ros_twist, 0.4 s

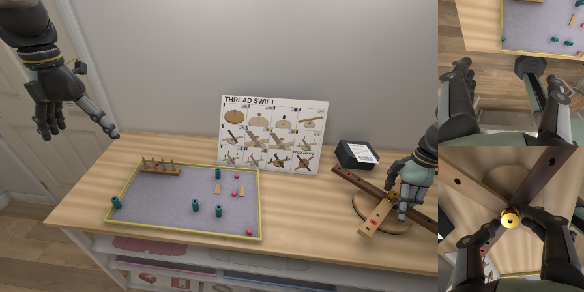R 585 -499 98, 0 1 -100, -99 11 0, 37, tips 0 -28 145, 23 26 147, 0 27 146, -23 101 131. L 470 366 355, 0 0 -100, 0 -100 0, 126, tips 0 76 145, 23 -74 147, 0 -74 147, -23 -74 147. Base. Camera 140 9 614, 77 9 -64, 11 -99 0

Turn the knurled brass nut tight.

right_twist: {linear: {x: -0.013, y: -0.005, z: -0.001}, angular: {x: 0.00, y: -0.02, z: 2.00}}
right_gripper: {position: 0.036}
right_thumb: {thumb_x: 0.000, thumb_y: 0.000, thumb_z: 0.000}
right_index: {index_x: 0.000, index_y: 0.000, index_z: 0.000}
right_middle: {middle_x: 0.000, middle_y: 0.000, middle_z: 0.000}
right_ring: {ring_x: 0.000, ring_y: 0.000, ring_z: 0.000}
left_twist: {linear: {x: 0.000, y: 0.000, z: 0.000}, angular: {x: 0.00, y: 0.00, z: 0.00}}
left_gripper: {position: 0.126}
left_thumb: {thumb_x: 0.000, thumb_y: 0.000, thumb_z: 0.000}
left_index: {index_x: 0.000, index_y: 0.000, index_z: 0.000}
left_middle: {middle_x: 0.000, middle_y: 0.000, middle_z: 0.000}
left_ring: {ring_x: 0.000, ring_y: 0.000, ring_z: 0.000}
cmd_vel: {linear: {x: 0.000, y: 0.000}, angular: {z: 0.000}}
